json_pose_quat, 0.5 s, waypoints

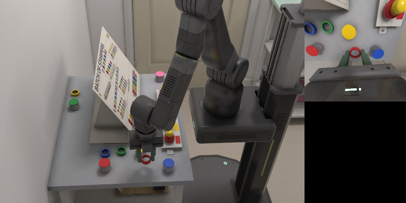R 367 244 53, 0 0 -100, -100 -9 0, 35. Base. Camera 385 1047 1013, -4 -75 -66, -100 5 0
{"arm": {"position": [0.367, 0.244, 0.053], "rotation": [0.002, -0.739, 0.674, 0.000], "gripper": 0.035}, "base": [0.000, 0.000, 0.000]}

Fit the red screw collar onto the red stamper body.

{"arm": {"position": [0.325, 0.193, 0.080], "rotation": [-0.001, -0.964, 0.267, -0.002], "gripper": 0.029}}
